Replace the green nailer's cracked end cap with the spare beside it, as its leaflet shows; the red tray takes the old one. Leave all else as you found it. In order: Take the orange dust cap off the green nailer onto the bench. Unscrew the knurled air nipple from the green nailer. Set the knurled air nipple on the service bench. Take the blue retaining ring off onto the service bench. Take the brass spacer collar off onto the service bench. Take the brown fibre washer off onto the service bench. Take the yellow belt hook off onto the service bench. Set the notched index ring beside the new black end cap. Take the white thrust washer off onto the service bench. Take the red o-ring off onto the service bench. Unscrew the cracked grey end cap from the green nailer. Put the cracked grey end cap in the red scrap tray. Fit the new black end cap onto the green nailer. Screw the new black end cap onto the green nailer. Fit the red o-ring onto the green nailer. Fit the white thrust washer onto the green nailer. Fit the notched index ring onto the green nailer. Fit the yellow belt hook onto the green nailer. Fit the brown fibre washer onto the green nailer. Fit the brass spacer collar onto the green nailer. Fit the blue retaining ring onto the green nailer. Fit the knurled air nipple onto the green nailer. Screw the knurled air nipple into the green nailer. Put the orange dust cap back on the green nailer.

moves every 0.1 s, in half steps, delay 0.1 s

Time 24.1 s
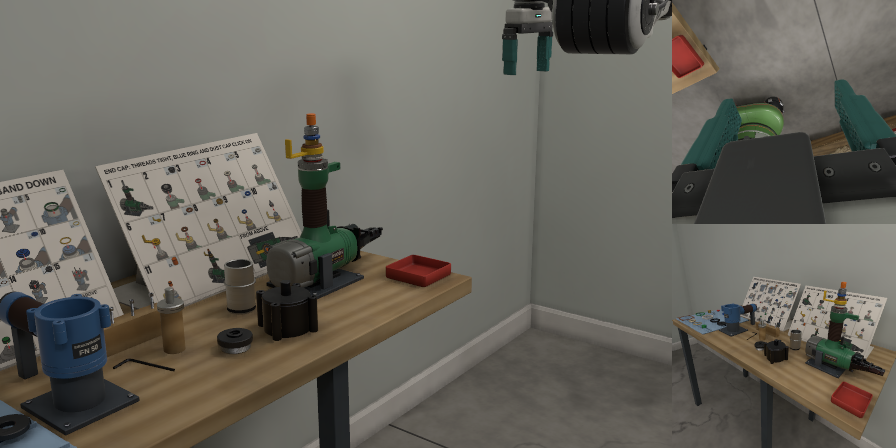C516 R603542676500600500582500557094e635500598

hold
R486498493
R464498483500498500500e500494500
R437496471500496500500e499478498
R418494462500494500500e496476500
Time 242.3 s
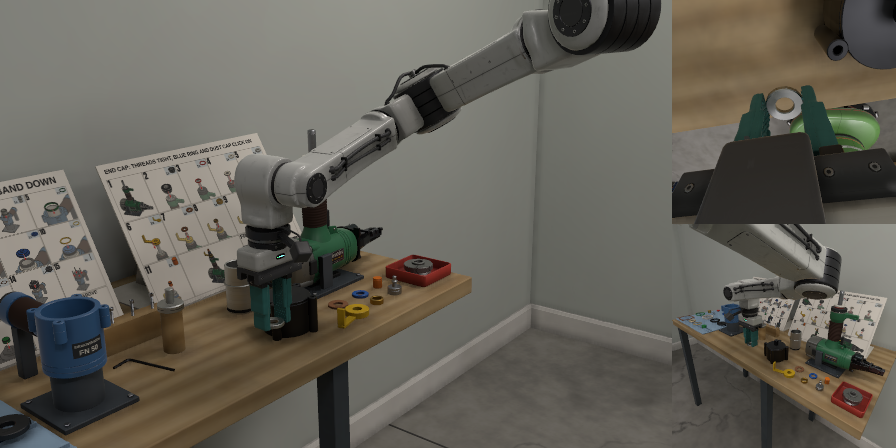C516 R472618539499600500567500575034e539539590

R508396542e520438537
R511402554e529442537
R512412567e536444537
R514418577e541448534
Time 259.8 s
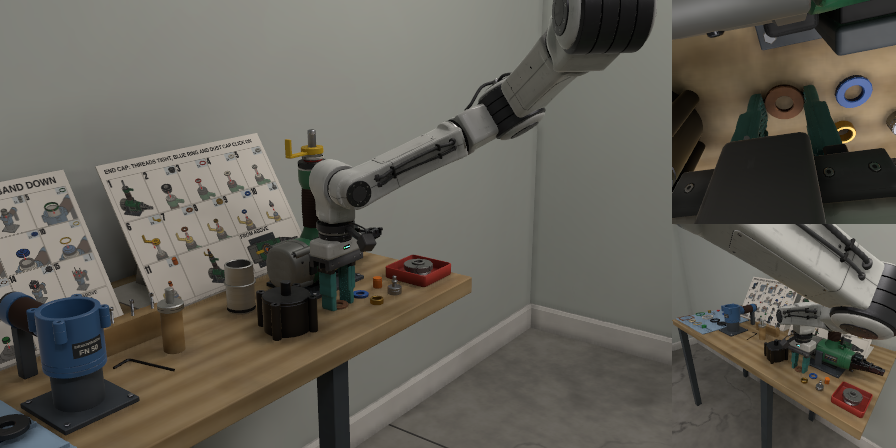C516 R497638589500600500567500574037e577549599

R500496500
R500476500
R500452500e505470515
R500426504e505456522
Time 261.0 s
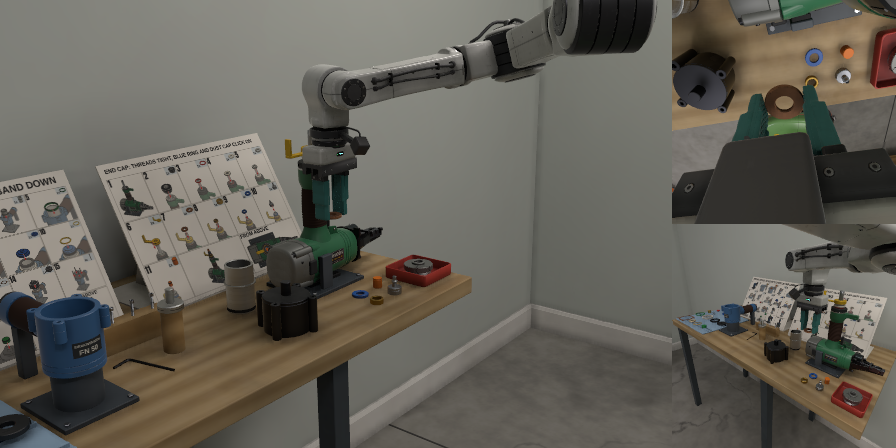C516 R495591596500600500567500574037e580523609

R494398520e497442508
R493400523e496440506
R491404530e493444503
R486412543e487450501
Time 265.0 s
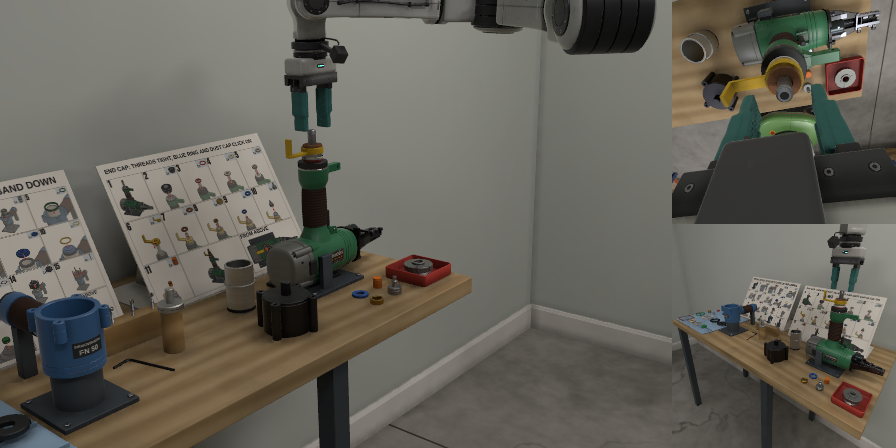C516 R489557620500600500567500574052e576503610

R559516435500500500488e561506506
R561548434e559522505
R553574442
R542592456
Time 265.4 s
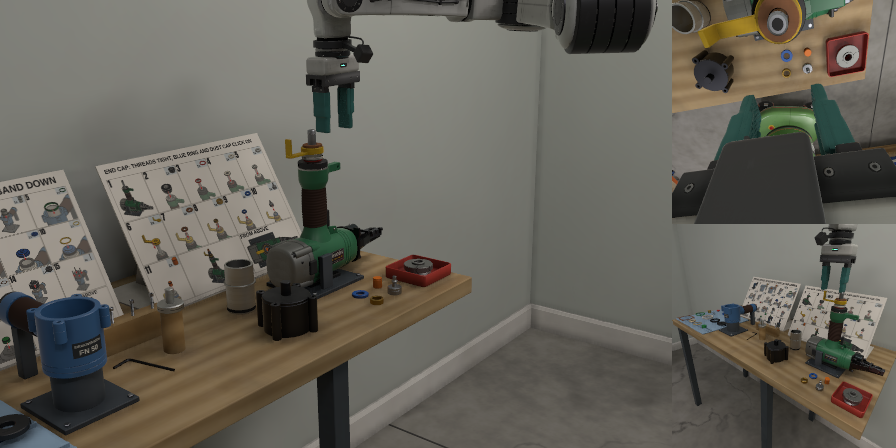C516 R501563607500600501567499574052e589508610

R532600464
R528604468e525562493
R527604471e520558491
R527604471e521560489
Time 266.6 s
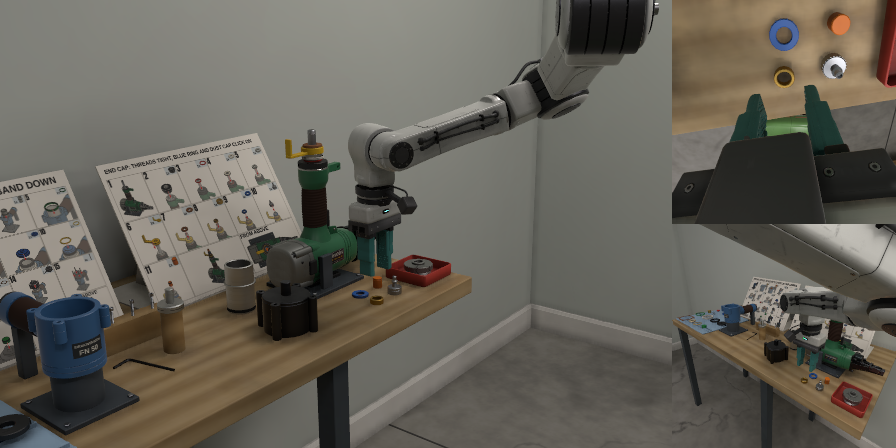C516 R516625591500600500567500574040e598543602

hold
hold
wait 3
R498498501
hold
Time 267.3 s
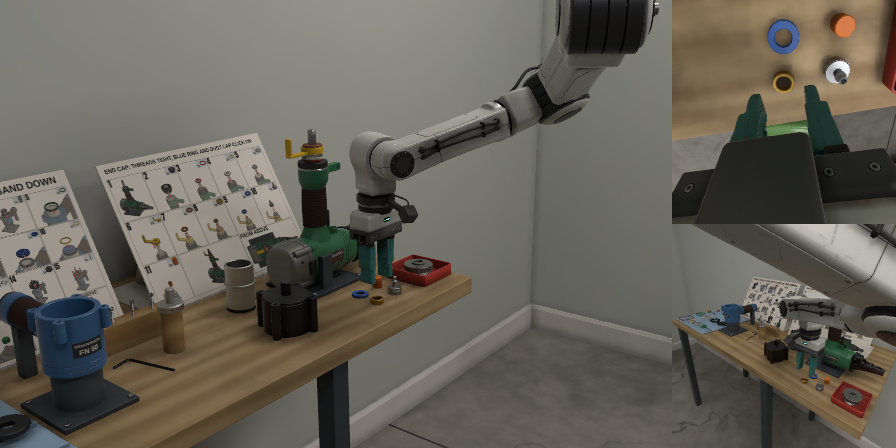C516 R516626591500600500567500574040e598544602

hold
hold
R502520499
R502538499
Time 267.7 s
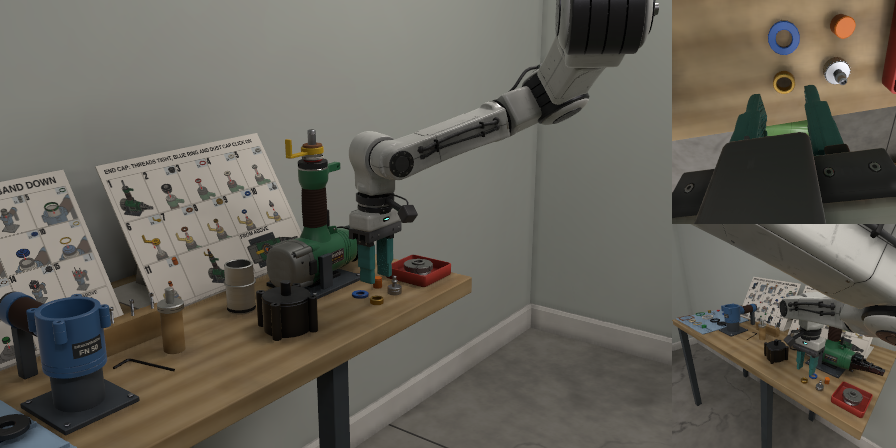C516 R516627592500600500567500574040e597544602

R500544500
R500540500e491514493
R500532500e491510495
R500522500
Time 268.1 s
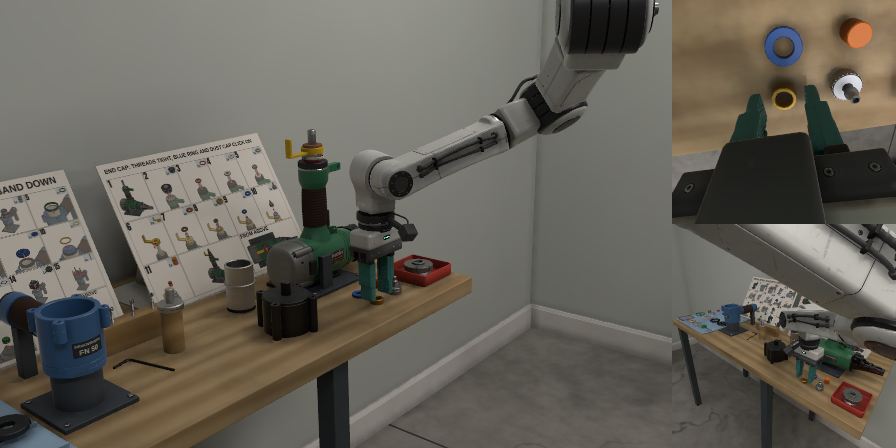C516 R516636592500600500567500574040e596548600

hold
R500502500
hold
R500500500500500500460
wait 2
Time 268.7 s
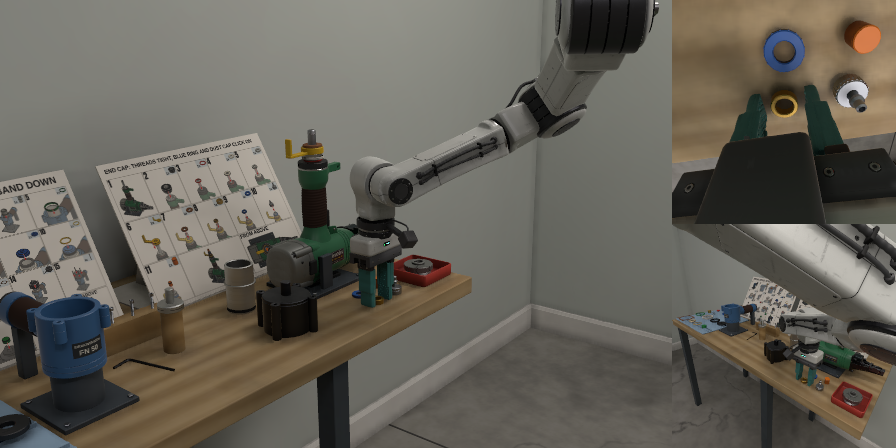C516 R516637592500600500567500574040e596549600

hold
hold
hold
R500486500
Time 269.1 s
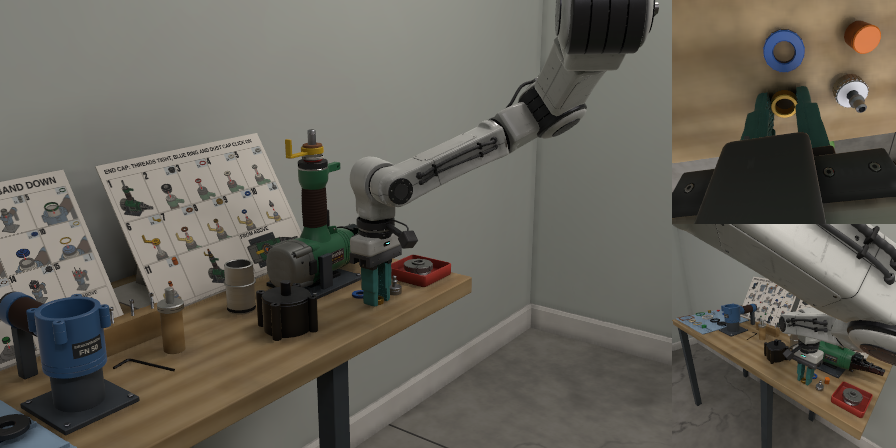C516 R516637592500600500567500574025e596549600

R500462500
R497436503
R492416508
R489402514e498442525
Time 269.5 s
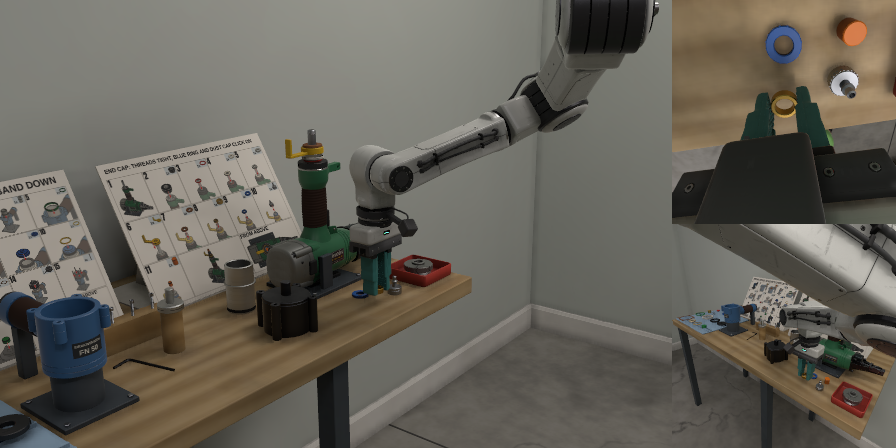C516 R515625592499600500567500574025e597543602

R486398517
R482398519
R478400520
R477400523e484438518
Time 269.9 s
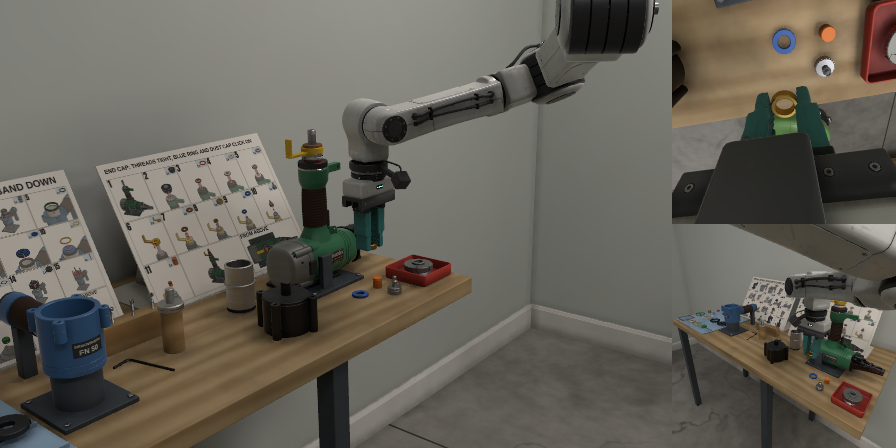C516 R512606596500600500567500574025e596531607

R479400522e483434516
R479398522e486440513
R479400522e482442510
R477400523e482442508
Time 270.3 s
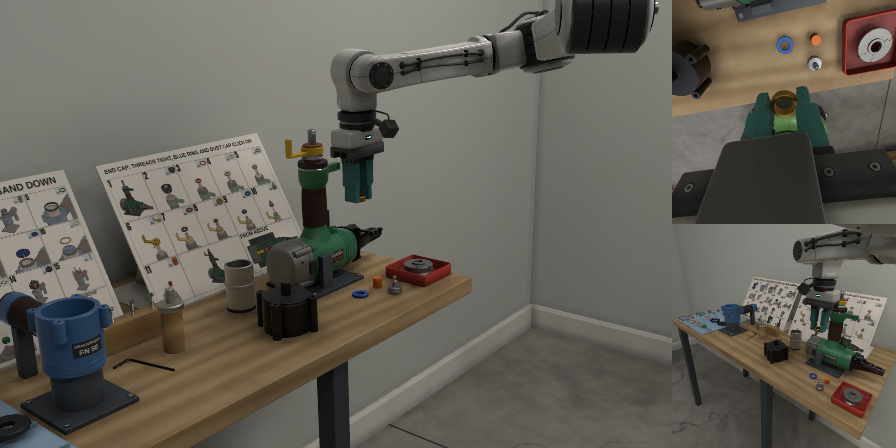C516 R507584601500600500567500574025e592518610

R474400526e476438506
R469408533
R458420544
R448438555
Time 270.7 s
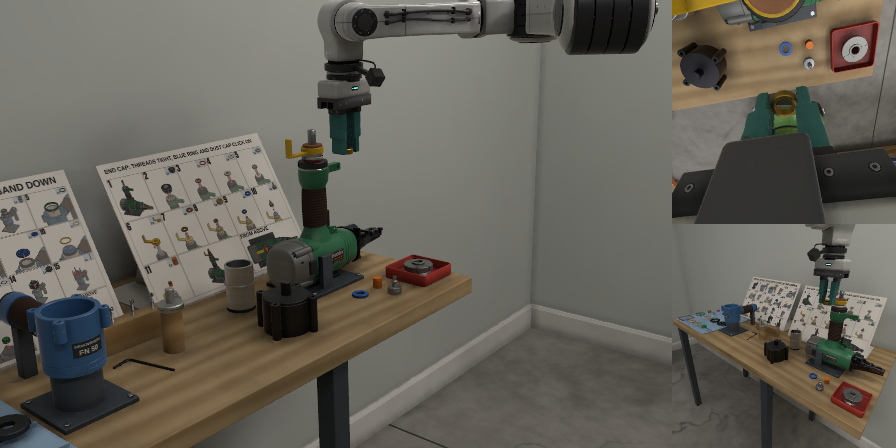C516 R501564607500600500567500574025e586506610

R442460562
R447480558500500500500e439486494
R457492547e456490493
R474498531
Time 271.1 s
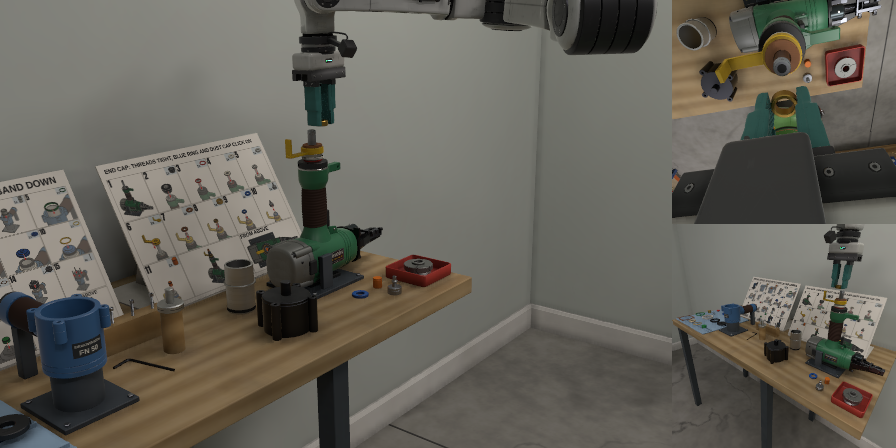C516 R489556621500600499567500574025e574503609

R489502514
hold
hold
hold
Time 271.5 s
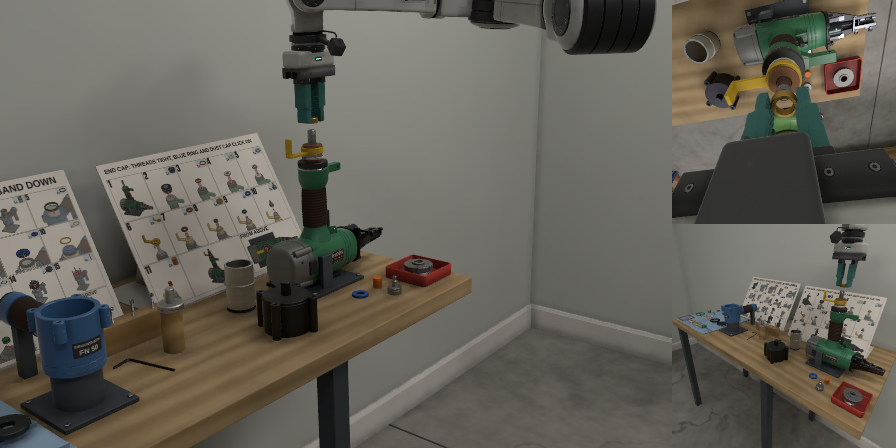C516 R487557622500600500567500574025e572503609

hold
R502500499
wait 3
R499510498
R499520498
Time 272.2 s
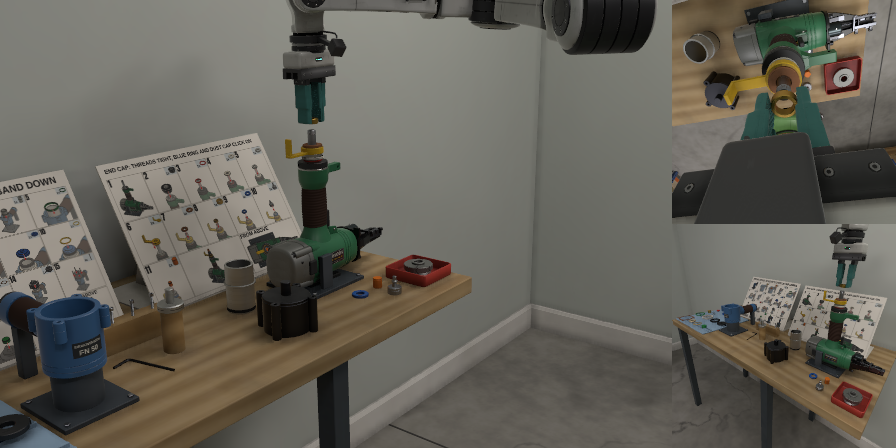C516 R487558622500600500567500574025e572503609

R499524498
R502522499
R502522499
R500524500
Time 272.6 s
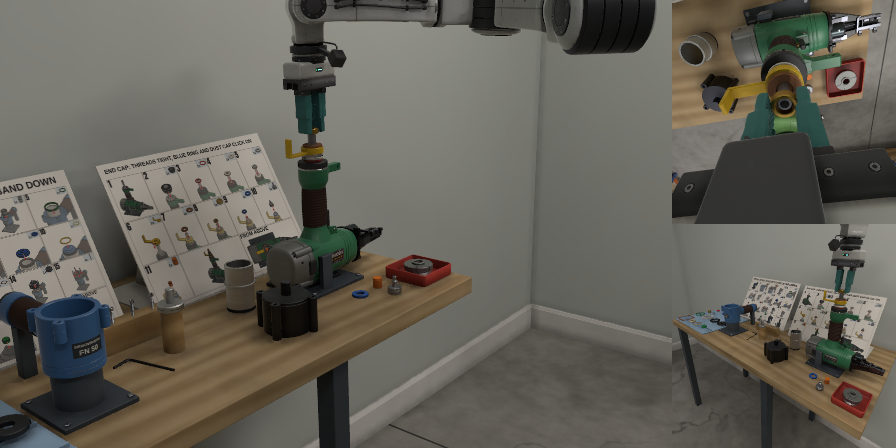C516 R487563622500600500567500574025e572507609

R500524500
R500520500
hold
R500502500
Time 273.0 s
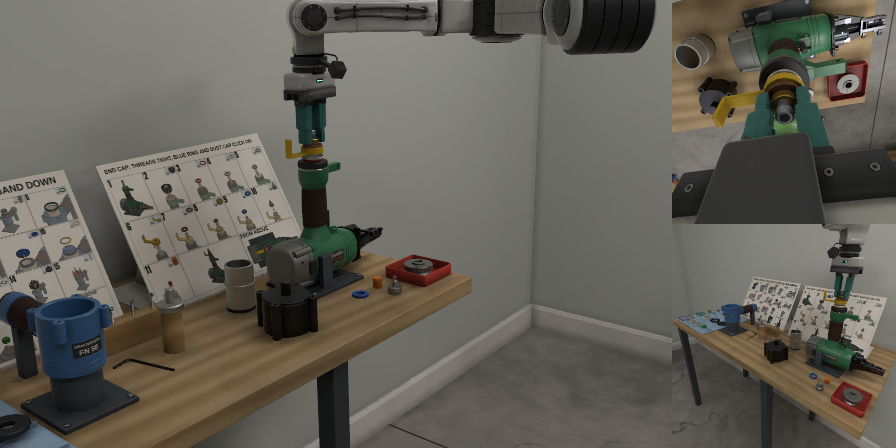C516 R487567622500600500567500574025e572509609

hold
hold
R502500499500500500515
hold
hold
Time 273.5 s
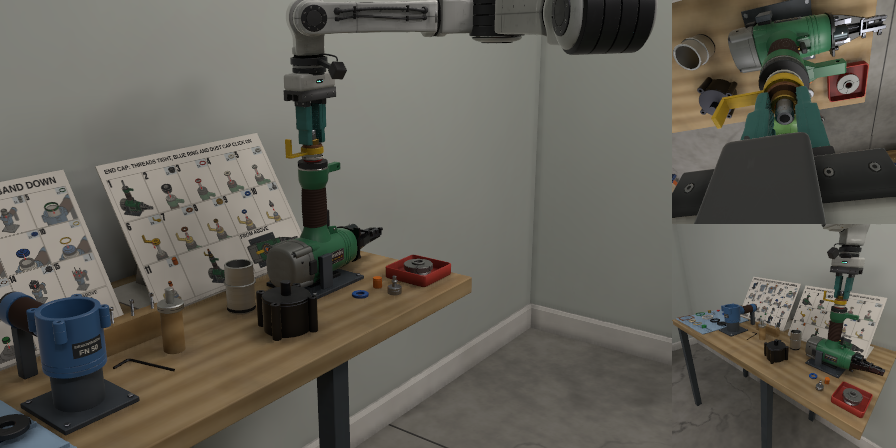C516 R487567622500600500567500574025e572509609

hold
hold
hold
R500486500
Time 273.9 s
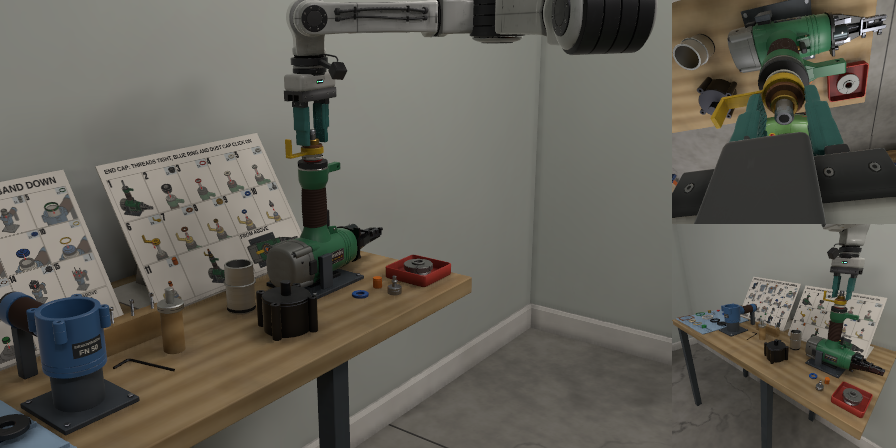C516 R487567622500600500567500574040e572509609

R500462500e498474501
R506446493
R516446482
R533464466
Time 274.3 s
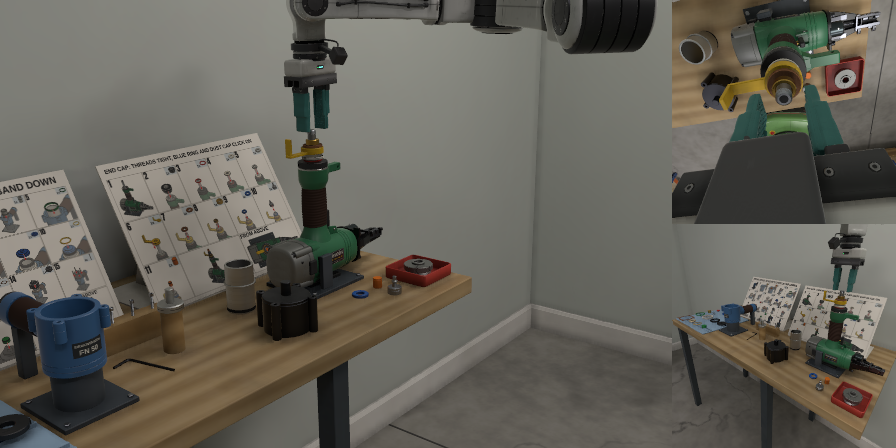C516 R489558620500600500567500574040e574504609

R551488452e557488506
R556520443500500500506
R553554446
R543580457
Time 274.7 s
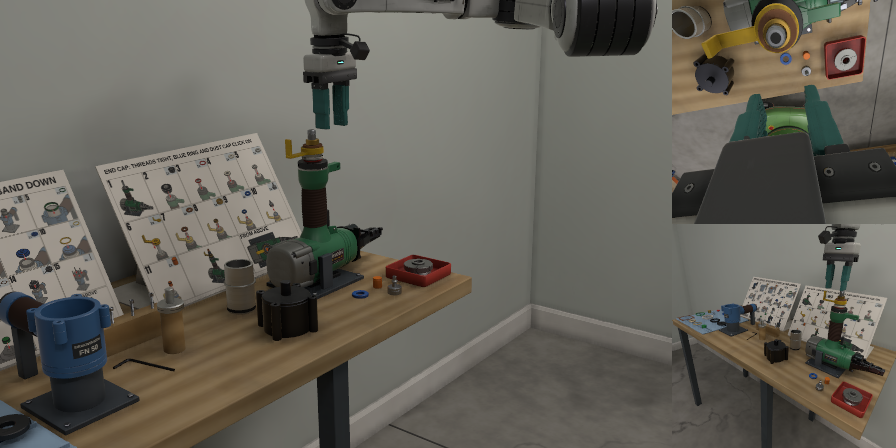C516 R500561610500600501567500574040e586505610

R530596469
R520602480e518554496
R513606485
R512606488
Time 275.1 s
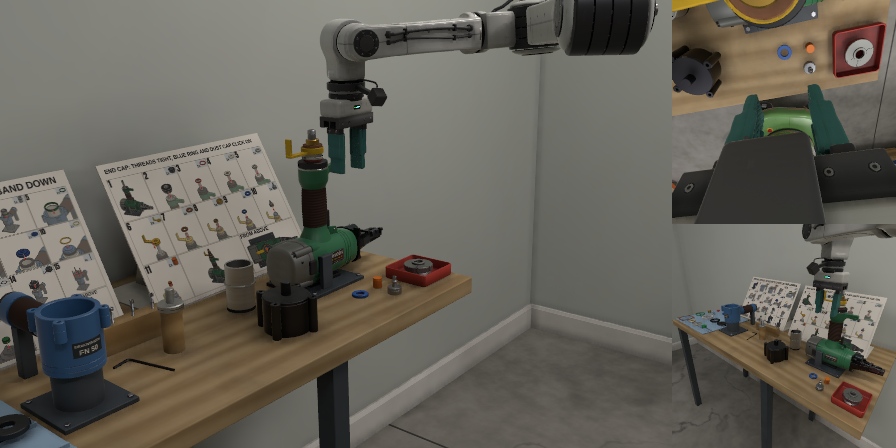C516 R505586604500600500567500574046e590518610

R514606487
R512604488e508556488
R510604489e503554486
R509604490e497556484
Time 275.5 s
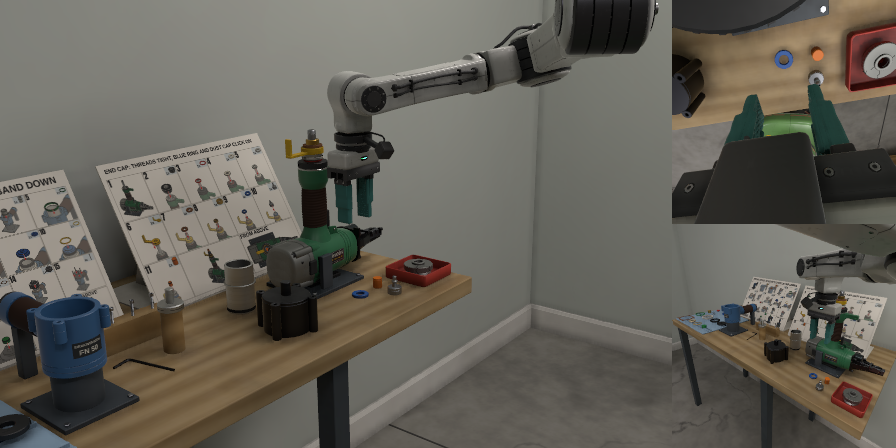C516 R507606602500600500567500574046e591531607

R508602492e499554483
R507586495
R504564498
R502538499
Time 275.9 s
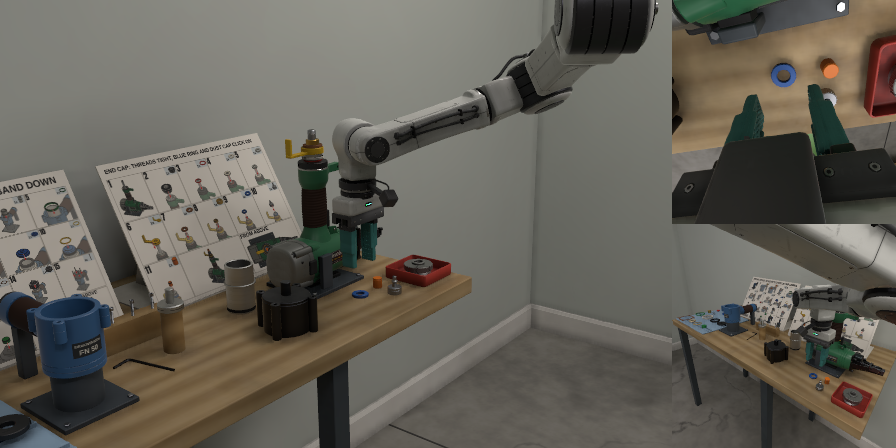C516 R508624601500600500567500575046e591541604

R500516500
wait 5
R500498500
hold
hold
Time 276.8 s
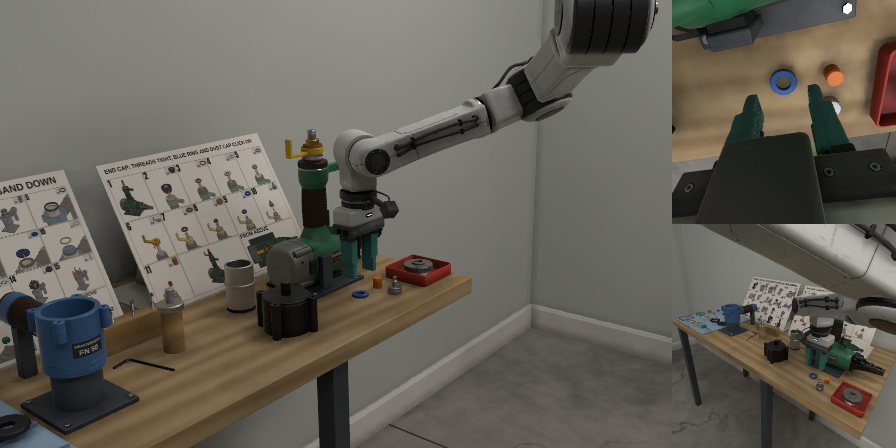C516 R508626601500600500567500574046e590542603

hold
R500518500
R500536500
R499544498
R499540498
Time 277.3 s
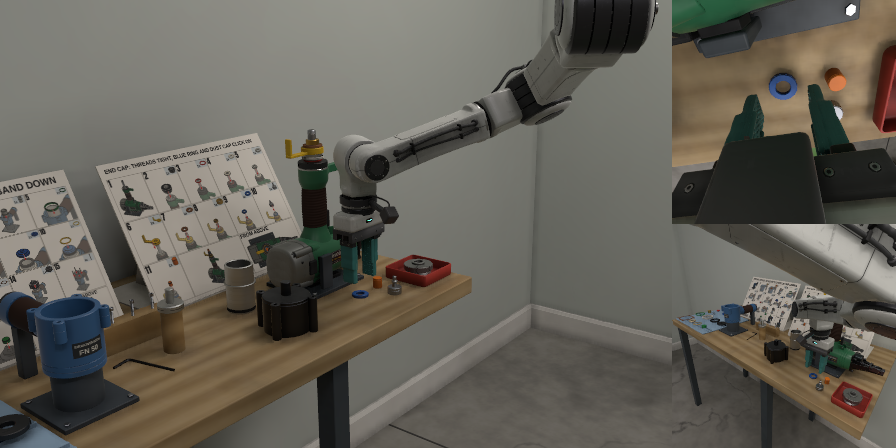C516 R508631601500600500567500574046e589546602

R500530500
R502520499
R500510500
R500504500
